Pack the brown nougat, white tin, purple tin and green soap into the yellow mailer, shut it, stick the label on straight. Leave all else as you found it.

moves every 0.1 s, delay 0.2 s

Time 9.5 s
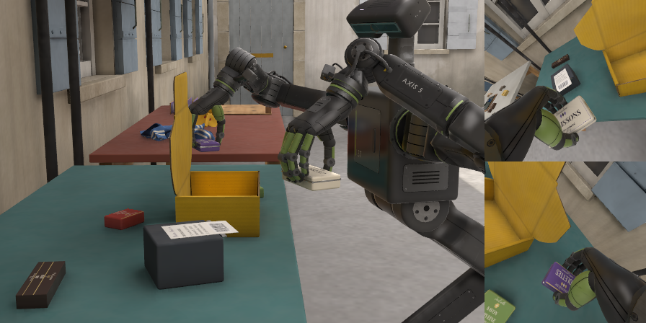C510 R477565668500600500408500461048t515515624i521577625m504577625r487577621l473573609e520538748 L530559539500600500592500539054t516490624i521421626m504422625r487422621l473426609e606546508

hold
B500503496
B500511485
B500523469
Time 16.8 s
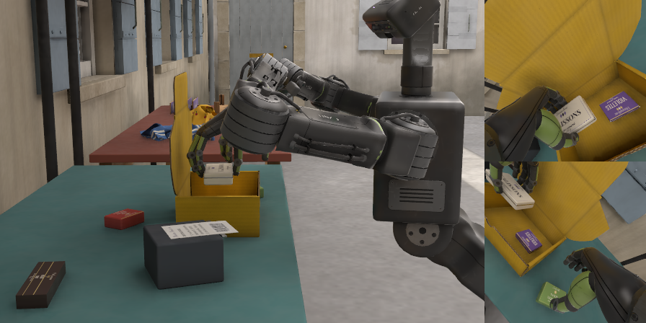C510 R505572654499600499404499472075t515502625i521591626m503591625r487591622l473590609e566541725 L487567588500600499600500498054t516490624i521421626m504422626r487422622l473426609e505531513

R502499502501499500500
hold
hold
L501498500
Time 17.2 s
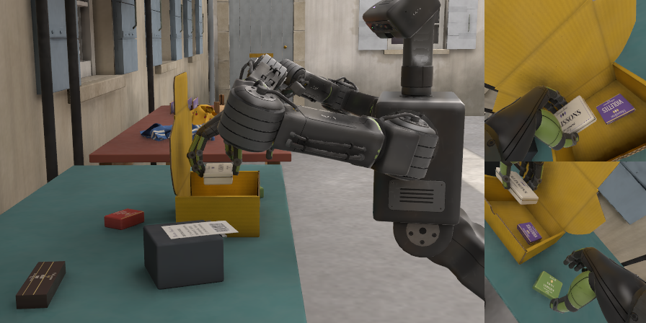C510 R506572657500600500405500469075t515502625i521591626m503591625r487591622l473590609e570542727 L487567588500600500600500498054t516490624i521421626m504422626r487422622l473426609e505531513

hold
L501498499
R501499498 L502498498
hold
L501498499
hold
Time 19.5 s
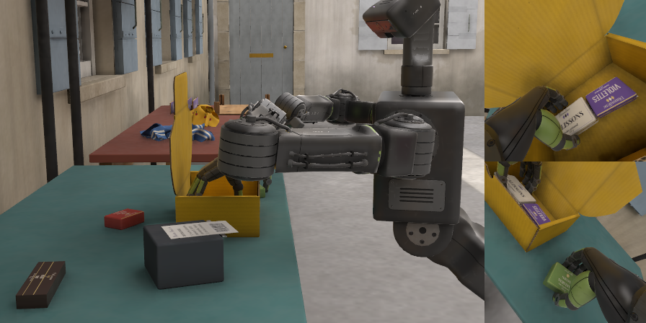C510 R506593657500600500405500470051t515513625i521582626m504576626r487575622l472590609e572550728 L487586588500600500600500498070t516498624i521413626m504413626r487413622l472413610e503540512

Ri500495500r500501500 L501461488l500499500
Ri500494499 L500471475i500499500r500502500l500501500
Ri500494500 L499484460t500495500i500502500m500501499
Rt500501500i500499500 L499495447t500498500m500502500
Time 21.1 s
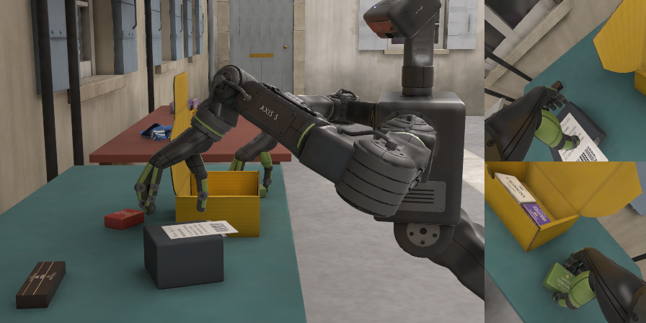C510 R506593657500600500405500470046t515514625i521574626m504574625r487574622l472590609e572550728 L467570520501600500600499503069t515495624i521411626m504411625r487411622l473413610e543546474

L446500477499498501500
L446500477500498501500
L447500478500498501500
L451500480499498501500
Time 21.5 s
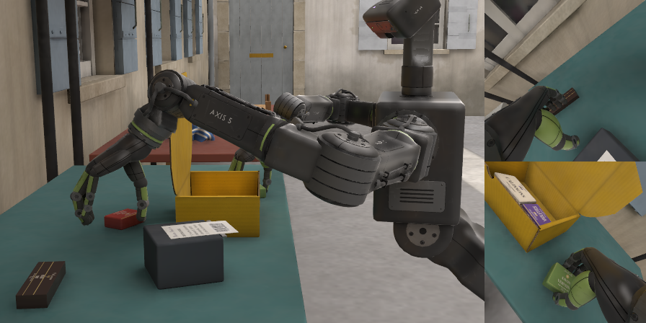C510 R506593657500600500405500470046t515514625i521574626m504574625r487574622l472590609e572550728 L443570509501600500600499505069t515495624i521411626m504411625r487411622l473413610e530544481

L462499485499498501500
L474498491
L488497497
L497497501
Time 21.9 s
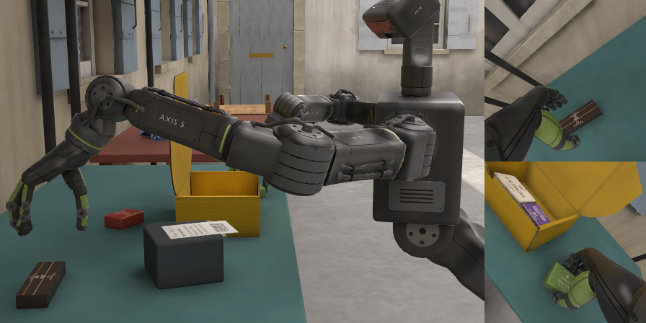C510 R506593657500600500405500470046t515514625i521574626m504574625r487574622l472590609e572550728 L424571500501600500600499508069t515495624i521411626m504411625r487411622l473413610e518542491

hold
hold
L501499501
hold
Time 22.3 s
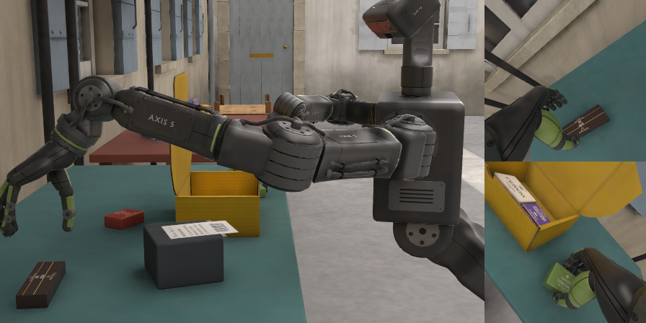C510 R506593657500600500405500470046t515514625i521574626m504574625r487574622l472590609e572550728 L422571499500600500600500508069t515495624i521411626m504411625r487411622l473413610e518542492

R501499501
hold
R501499501 L501498501
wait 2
R501493501 L501506501
R501485499 L502515501
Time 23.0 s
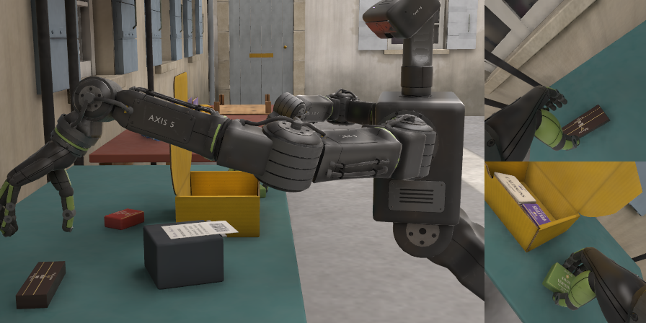C510 R506593657500600500405500470046t515514625i521574626m504574625r487574622l472590609e572550728 L422571499500600500600500508069t515495624i521411626m504411625r487411622l473413610e518542492

R499474493500502500500 L503526499
R496464486500503500500 L503532499t500495500i500504500m500505500r500505500l499501500
R493458477500505500500 L502531499l499501500
R490459468500507500500 L501526500i500504500m500505500r500505500l499501499
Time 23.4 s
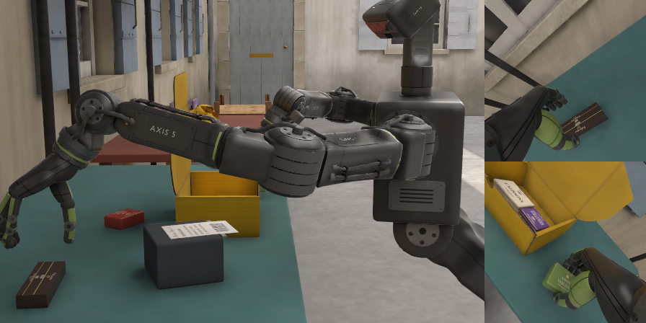C510 R505584655500600500404500472046t515514625i521574626m504574625r487574622l472590609e567546726 L422580499500600500600500508069t515495624i521411626m504411625r487411622l473413610e520547489

R487469460500507500500 L501518500t500496500i500504500m500505500r500505500l499498499
R485480454500507500500e455476462 L501511501t500496500i500504500m500505500r500505500l499497498e502500497
R484490449500508500500 L501504501t500496500i500504500m500505500r500505500l499497498
R485496446500508500500 Lt500496500i500505500m500505500r500505500l499492498
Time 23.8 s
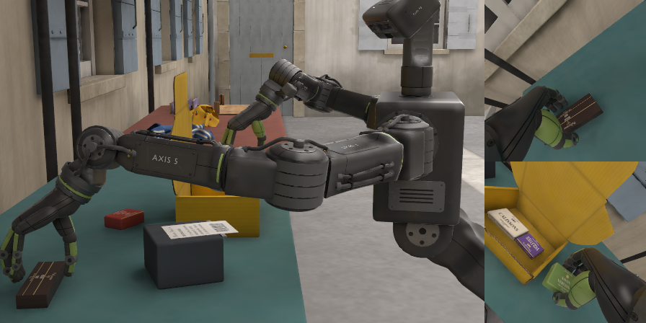C510 R500570640500600500402500481046t515514625i521574626m504574625r487574622l472590609e548535712 L422590499500600500600500508057t515490624i521417626m504418625r487418622l473418611e521549488

R486498444499507501500 Lt500496500i500505500m500505500r500505500
R486498445499507501500 Lt500496500i500505500m500505500r500505500
R488497448500507501500 L502498501t500496500i500506500m500499500r500505500
R490497453500506501500 Lt500496500i500506500r500505500
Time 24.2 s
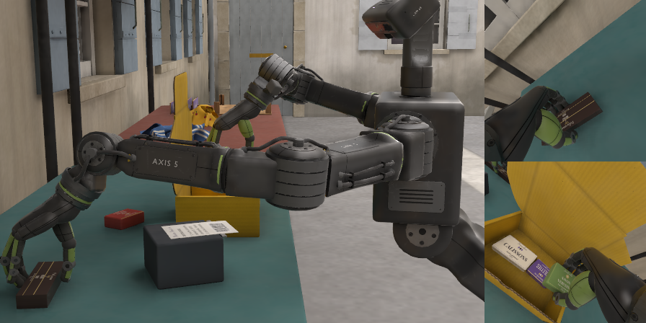C510 R492568615500600500400500493046t515514625i521574626m504574625r487574622l472590609e531529689 L422591499500600500600500508047t515485624i521423626m504424625r487424622l472411609e521549488

R493498468500504501500 Lt500501500i500506500r500501500
R497498483500502500500 Lt500496500i500502500m500503500r500501500
R500498494499501500500 Lt500491499i500503499m500505500r500501500
R501499499 Lt500486498i500504499m500505499r501502499
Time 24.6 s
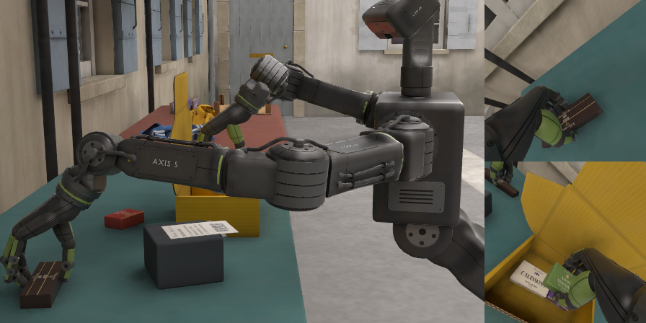C510 R488567597500600501400500501046t515514625i521574626m504574625r487574622l472590609e526527672 L422591499500600500600500508045t515484625i521427626m504422625r487427622l472410609e521549488

L501499501t500488498
Lt500488498i500508499m500504499
R501500501 L501497501r500502500
R501506501 L501492501
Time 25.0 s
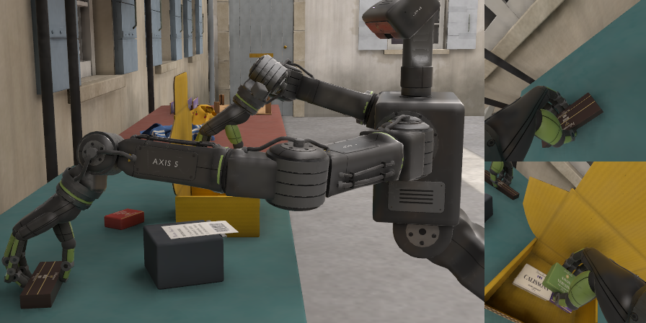C510 R488567596500600500400500502046t515514625i521574626m504574625r487574622l472590609e526527672 L422591499500600500600500508040t515482624i521426626m504426625r488427621l472410609e521549488

R501514501 L503484501
R501525502 L509473504
R501531502 L516463508
R501527501 L526458513500501500500
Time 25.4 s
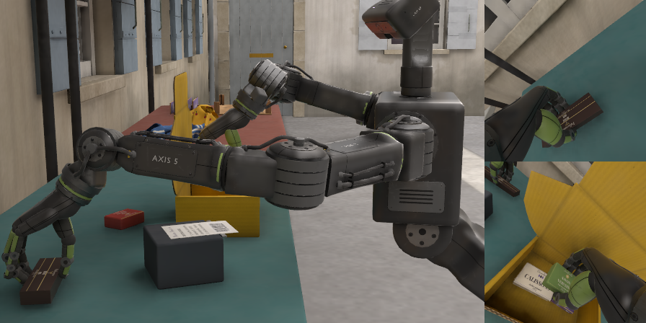C510 R487572596500600500400500502046t515514625i521574626m504574625r487574622l472590609e525530673 L423587499500600500600500508040t515482624i521427626m504427625r488427622l472410609e522547487

R501520501t501510499i499495499 L535458516
R501511500t500503500i500498500m500499500 L542467520500501500500
R501505501t500499500i500501500m500501500r500501500l500501500 L547478523500501500500
Rt500497500i500503500m500503500r500504500l500503499 L551489524500502499500
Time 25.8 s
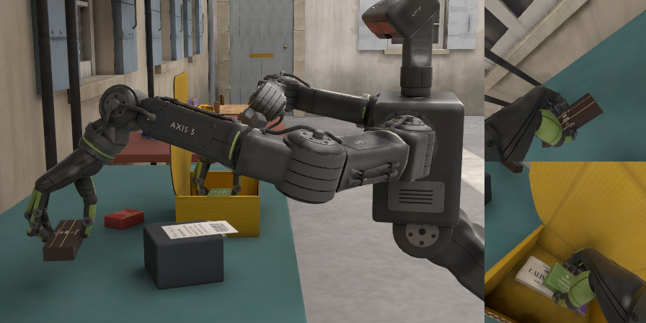C510 R487584597500600500400500502046t515514625i521575626m504574625r487574622l472590609e524535673 L435571505499600500600501507040t515482624i521427626m504427625r488427622l472410609e529544482

R501498501t500495500i500505500m500506500r500506500l500505498 L554496525
R501490500t500491500i500511500m500511500r500512500l500507497 L555499526500501499500
R501482501t500496500l500502499 L555499527
R502470502l500499501 L554499528500502499500
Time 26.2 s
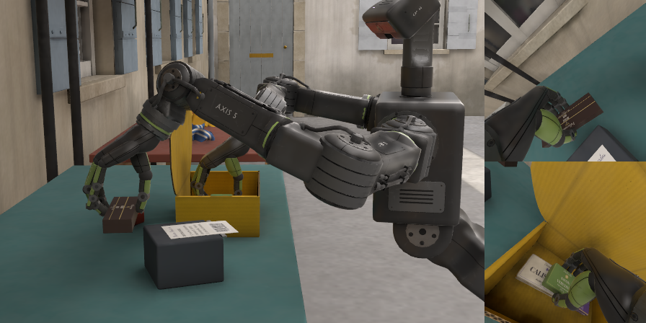C510 R487584597500600500400500502054t515510625i521579626m504579625r487578622l472593608e524535673 L458567516499600500600501505040t515482624i521427626m504427625r488427622l472410609e541545475

R502462506i500501499l500495502 L552499529
R503466518l500496501 L542499535
R504475532t500501500 L530499543501501499500e485492507
R505485546 L516499553500502499500e466487516
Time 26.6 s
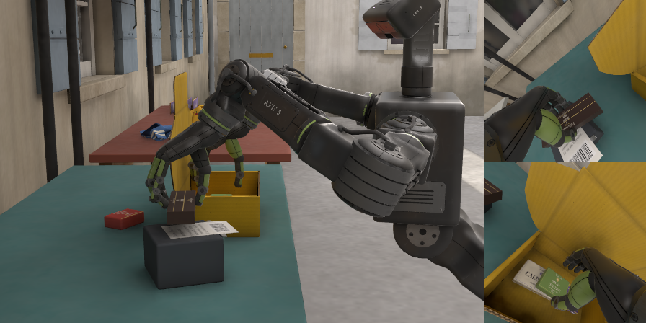C510 R488571598500600500400500502065t515506625i521586625m504586625r487587622l472591608e527528676 L480567528499600499600501504040t515482624i521427626m504427625r488427622l472410609e545546473

R506492556 L507499559e452484527
R506495560 L503499561500501499500
R507495560 L503498560500502500500
R508495559 L503498560
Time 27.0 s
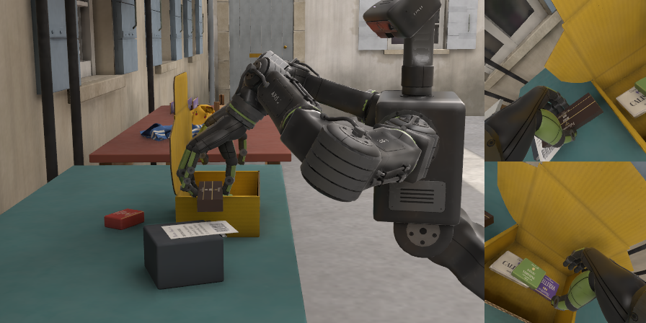C510 R490565620500600499400500502064t515507625i521586625m504586625r487587622l473589609e536528696 L486567552500600500600500502040t515482624i521427626m504427625r488427622l472410609e526539484

R508495558 L503498560501501500500e459484552
R507495559 L504498560501501500500e465484554
R507495559 L504497557500501500500e474478553
R507494558 L503497548500501500500e483479546
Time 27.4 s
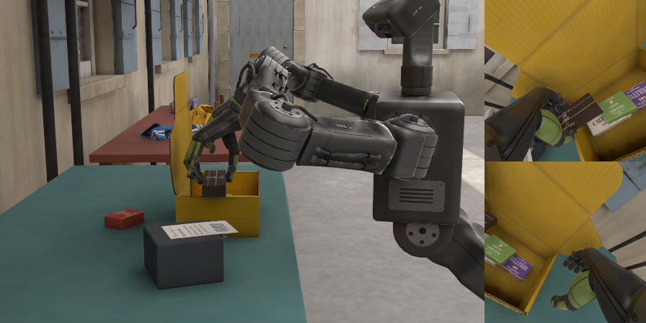C510 R493564646500600500400500502064t515507625i521586625m504586625r487587622l473589609e553533715 L486567578500600500600500500040t515482624i521427626m504427625r488427622l472410609e508533507

R507495554 L502498536500501500500e489487535
R505496541 L502499519
R504497527 L501498506
R502497512
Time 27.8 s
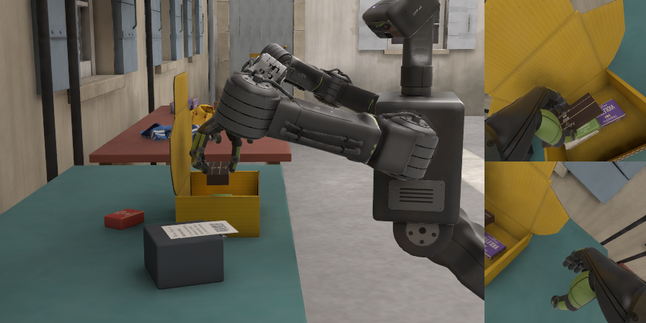C510 R496562671500600499400500502064t515507625i521586625m504586625r487587622l473589609e569537726 L487566598500600500600500499040t515482624i521427626m504427625r488427622l472410609e502526523

hold
R500499499
hold
hold
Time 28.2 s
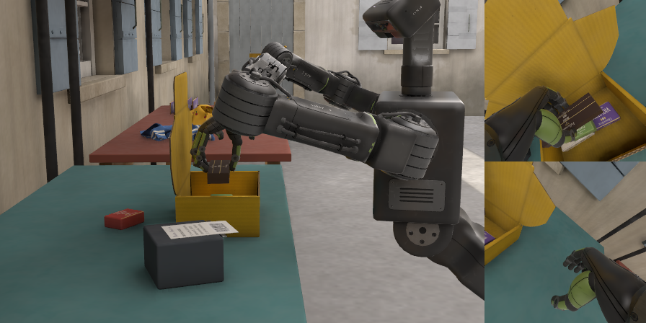C510 R496561676500600500400500502064t515507625i521586625m504586625r487587622l473589609e572538727 L487566598500600500600500499040t515482624i521427626m504427625r488427622l472410609e502526523

hold
R501499498 L501498498
R501499497
L501499498
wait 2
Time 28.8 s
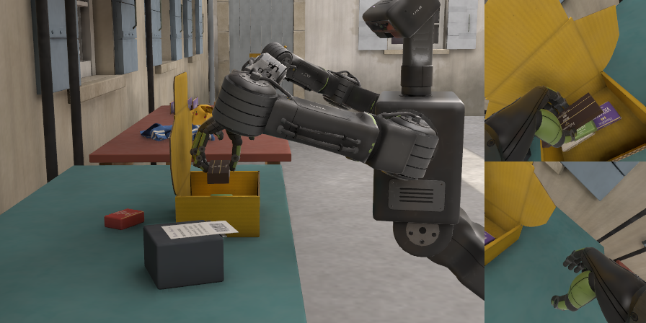C510 R496562675500600500400500502064t515507625i521586625m504586625r487587622l473589609e571538727 L487566598500600500600500498040t515482624i521427626m504427625r488427622l472410609e502526522

hold
R493495504501499505500 L500506499
R483492510501498510500t500494499i500507500m500507500r500507500l500503499 L500514499
R471489517501496516500t500482499i500519500m500518500r501515500l500512495 L500520499
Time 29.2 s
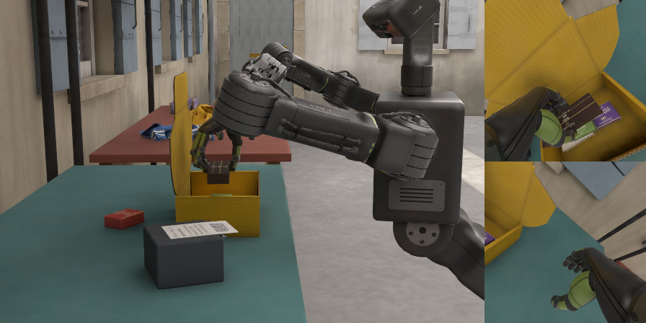C510 R495561676497600500400497501064t515507625i521586625m504586625r487587622l473589609e572538727 L487568598500600500600500498040t515482624i521427626m504427625r488427622l472410609e502527522

R462485522502494522500t500482498i500518499m500519500r500519500l500513495 L501521500
R457484526503494525500 L501516500
R456484527503494527500t500496499i500502499l499505497 L500509499t501491499i499505499m500502500
R455483527502494527500l499503498 L501504499t500497500i500502500m500501500r500501500
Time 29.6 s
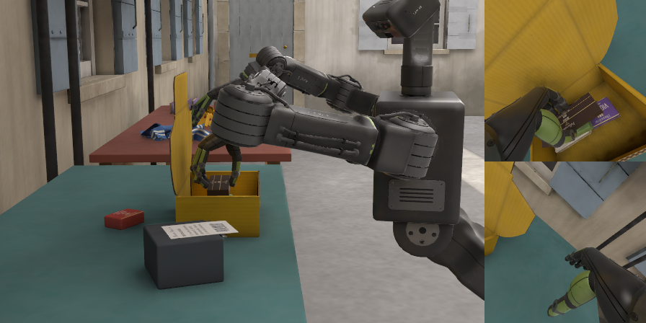C510 R477556686468595502405468493096t515489623i521603625m504605625r487605622l473601604e574542728 L487576598500600500600500498040t515482624i521427626m504427625r488427622l472410609e501532522

R455483527502494527500 L501499499t500501500i500499500m500499500r500499500l500499500
R455484527503494527500l500500501 L501496499t500503500i500497500m500497500r500496500l500497499
R456486526503494525500 L501491499t500505500i500495500m500495500r500494500l500495498
R465489519502495520500l501500500e486502495 L501479500500501502500t500509500i500488500m500491500r500489500l500493497e500497500
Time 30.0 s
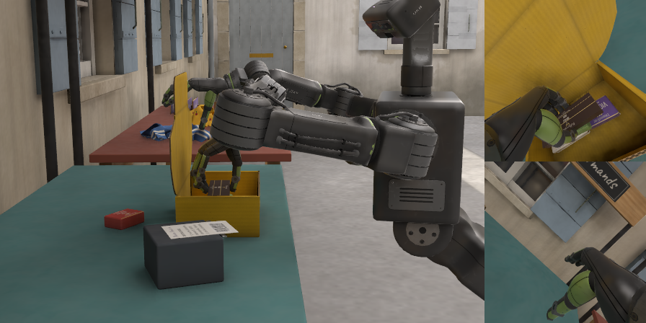C510 R456548698434575500426435483096t515488623i521601626m504607625r487607622l472605602e573549728 L487577598500600500600500498044t516484625i521425626m504425625r487426622l472409609e501532522

R477492513501497514500l500501499e490494496 L502467502500501504500t500505500i500494500m500494500r500494500l500498499e504481502
R489493507501499508500e495493498 L505458506501502511500t500514500i500485499m500485500r500485500l500490495e508467505
L507453511503504518500t500522498i500481499m500476500r500479500l499490495e512461507
R500497499500500501500 L508453515503505523500i500482499m500478500e512464510
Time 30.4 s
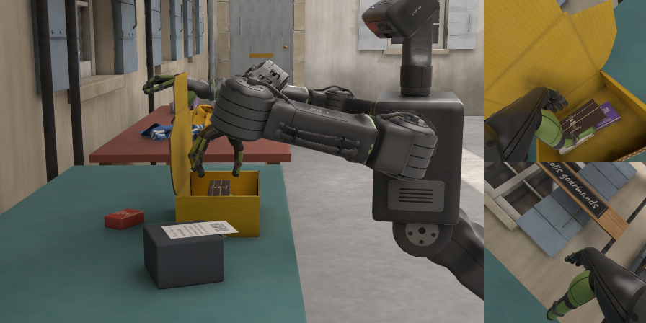C510 R444545704420559498442421478096t515488623i521601626m504607625r487607622l473602604e569547727 L487564599491600501600509497062t515492625i521415626m504416626r487415622l473405607e503524523

R500499499 L508454517503506526500i500490499r500489499e512468514
L507455518504506528500i500495499r500494499e516464513
L507455517504506528500e517466512
L508456517504506527500e514475512
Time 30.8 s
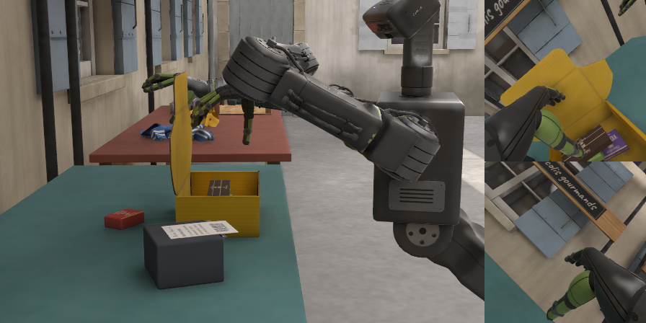C510 R444545705419559498443421478096t515488623i521601626m504607625r487607622l473601604e569547727 L489543607455589508588546490096t515512623i521396625m504394626r487396622l472396602e509508529

L507459516503506525500e511483512
L504468512503505520500e508488509
L503479507502503513500
L502489503501501507500
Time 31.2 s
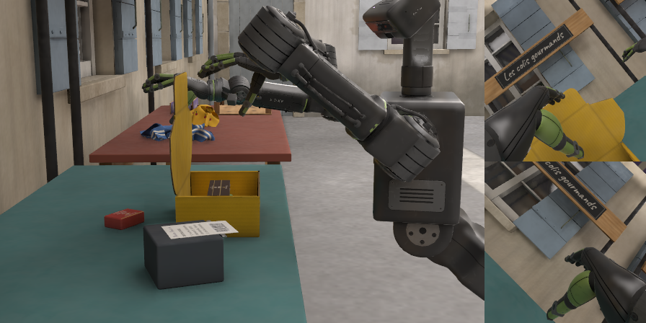C510 R444545705419559498443421478096t515488623i521601626m504607625r487607622l473601604e569547727 L490525615427566517565575486096t515512623i521394624m504394626r487393621l471396602e514499533

hold
hold
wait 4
B498500502
B489499508
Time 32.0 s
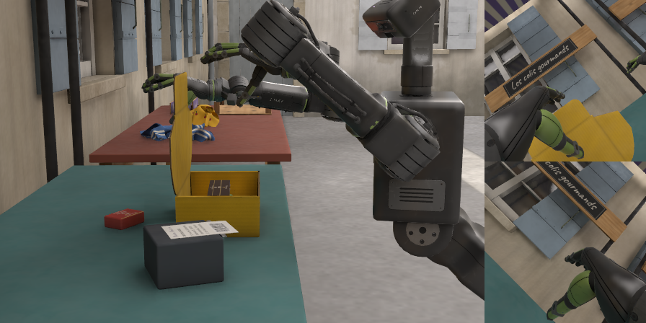C510 R444545705419559498443421478096t515488623i521601626m504607625r487607622l473601604e569547727 L490522616423561518560579486096t515512623i521394624m504394626r487393621l471396602e515498535

B475497517
B461495526
B450494533
B444493538
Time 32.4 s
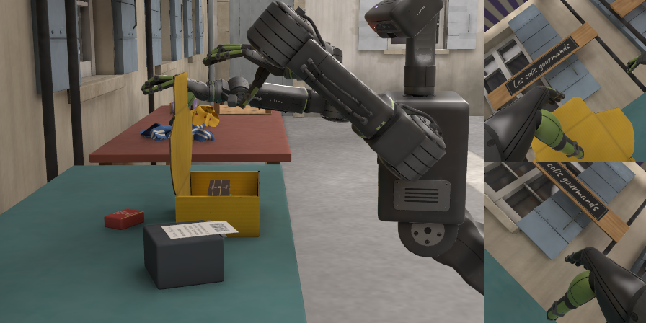C510 R446545698420559495444421476096t515488623i521601626m504607625r487607622l473601604e573547724 L496523611423562515561578488096t515512623i521394624m504394626r487393621l471396602e528498530

B443493539
B446493537
B453494532
B464495526
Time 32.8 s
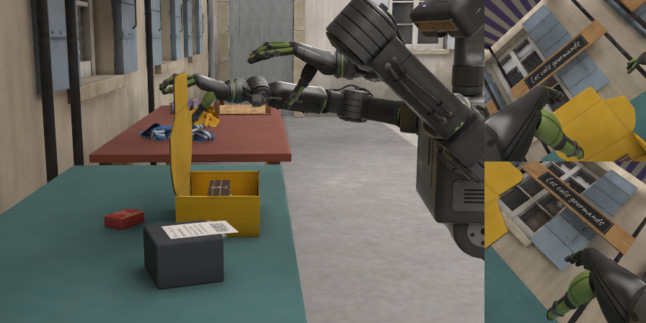C510 R462544678420559485447421470096t515488623i521601626m504607625r487607622l473601604e583547718 L522522598421561506561579495096t515512623i521394624m504394626r487393621l471396602e561498520

B477497517
B491499507
hold
hold
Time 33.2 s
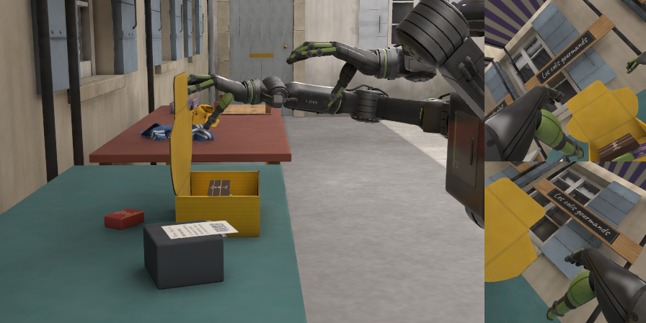C510 R472544668421558480450421466096t515488623i521601626m504607625r487607622l473601604e587547716 L536522591421561500561579499096t515512623i521394624m504394626r487393621l471396602e577498517

hold
hold
hold
hold
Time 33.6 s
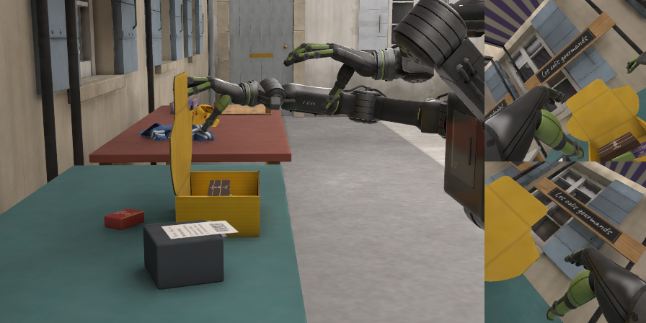C510 R469545667422559480449421466096t515488623i521601626m504607625r487607622l473601604e587547716 L534523591421562501562579499096t515512623i521394624m504394626r487393621l471396602e576498517

hold
hold
hold
hold
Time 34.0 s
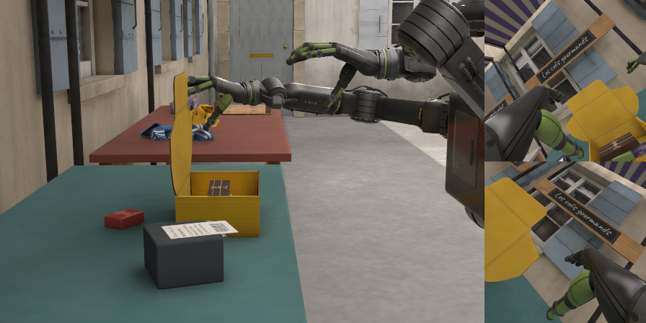C510 R470545667422559480449421466096t515488623i521601626m504607625r487607622l473601604e587547716 L535522591421562501562579499096t515512623i521394624m504394626r487393621l471396602e576498517

hold
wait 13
R502498498497500499500
R502498496493499497500
R503498494489498496500
